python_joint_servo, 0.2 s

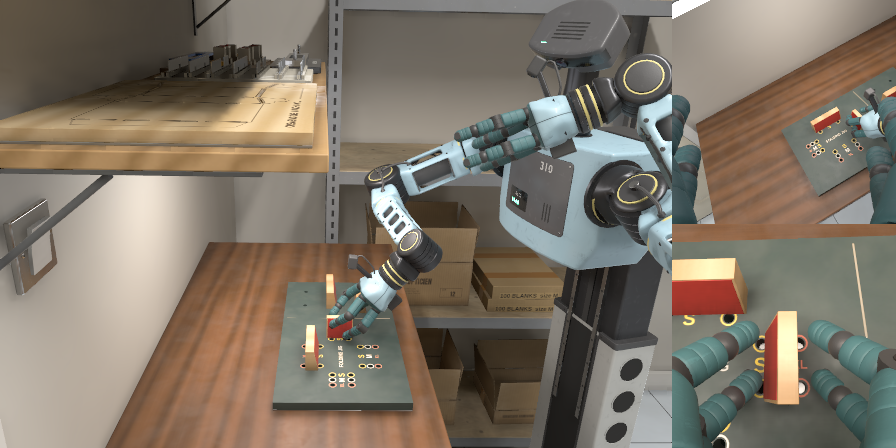R joints 65 23 -93 108 -159 94 13, 495 -48 46, 67 -16 -73, -25 -97 -2, 29, tips 19 -23 130, 19 22 131, -19 27 131, -19 -23 131. L joints 45 72 15 139 -81 84 -78, 377 213 458, 75 -47 -45, -62 -74 -26, 112, tips 19 66 131, 19 -66 131, -19 -66 131, -19 66 131. Torso joints 771. Base. Camera 782 921 635, -25 -90 -35, -96 26 2
right.servo_j([1.128, 0.395, -1.629, 1.891, -2.772, 1.637, 0.222])
right.gripper.move(0.029)
right.move_thumb(0.019, -0.023, 0.130)
right.move_index(0.019, 0.022, 0.131)
right.move_middle(-0.019, 0.027, 0.131)
right.move_ring(-0.019, -0.023, 0.131)
left.servo_j([0.790, 1.252, 0.269, 2.432, -1.411, 1.467, -1.366])
left.gripper.move(0.112)
left.move_thumb(0.019, 0.066, 0.131)
left.move_index(0.019, -0.066, 0.131)
left.move_middle(-0.019, -0.066, 0.131)
left.move_ring(-0.019, 0.066, 0.131)
torso.move(0.771)
base.move(0.000, 0.000, 0.000)

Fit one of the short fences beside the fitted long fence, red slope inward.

right.servo_j([1.199, 0.399, -1.652, 1.922, -2.709, 1.650, 0.247])
right.gripper.move(0.031)
right.move_thumb(0.019, -0.024, 0.130)
right.move_index(0.019, 0.024, 0.131)
right.move_middle(-0.019, 0.028, 0.131)
right.move_ring(-0.019, -0.024, 0.131)
left.servo_j([0.790, 1.252, 0.270, 2.432, -1.411, 1.468, -1.366])
